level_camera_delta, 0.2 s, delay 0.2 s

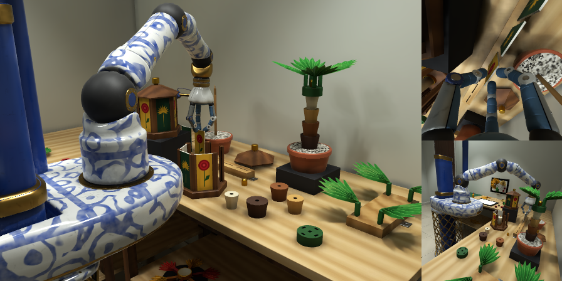R -46 365 1370, -6 100 -6, 73 8 68, 20, tips 0 -18 146, 16 9 147, -16 9 146. Base. Camera 1247, -1 29 96, 100 2 0

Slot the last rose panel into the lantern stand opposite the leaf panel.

R500515500500500500486t500505500i493496500m506496500 B500500500
